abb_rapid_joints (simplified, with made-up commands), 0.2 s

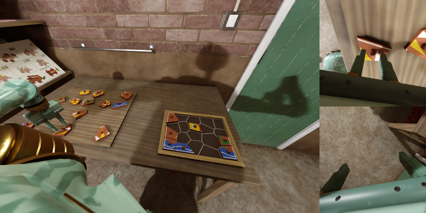R joints 102 78 -73 122 -128 130 -158, 403 -364 1001, 1 1 -100, 42 91 1, 110. L joints 118 135 -102 103 116 -112 -73, 136 654 859, 1 -1 -100, 98 20 1, 31. Torso joints 248. Base. Head 37 42. Camera 173 51 1288, 59 45 -67, 60 -80 0
T_ROB_R: MoveAbsJ [101.8,78.5,-73.1,122.4,-128.0,130.4,-157.6], v10, fine, tool0;
T_ROB_R: g_MoveTo 110.0;
T_ROB_L: MoveAbsJ [118.1,135.1,-102.1,102.8,116.4,-112.3,-73.3], v10, fine, tool0;
T_ROB_L: g_MoveTo 31.4;
Set_torso [247.7];
Set_base [0.0,0.0,0.0];
Set_head [36.9,41.9];

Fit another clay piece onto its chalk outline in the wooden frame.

T_ROB_R: MoveAbsJ [101.4,78.3,-73.2,122.2,-128.1,130.0,-157.4], v20, fine, tool0;
T_ROB_L: MoveAbsJ [119.7,135.2,-105.0,102.2,113.7,-110.2,-74.5], v80, fine, tool0;
Set_base [-0.1,0.0,0.0];
